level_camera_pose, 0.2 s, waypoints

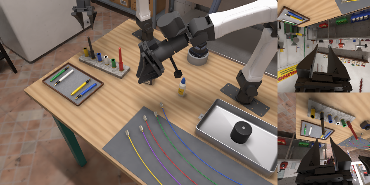R -250 578 918, -3 90 -43, 100 2 -2, 36. L -13 566 568, -85 47 -23, 17 -16 -97, 36. Camera 766, -3 75 66, 100 3 0
R438645480497590457600502498036 L497641392415547477517484403036

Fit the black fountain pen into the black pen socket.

R438646482497590457600502497036
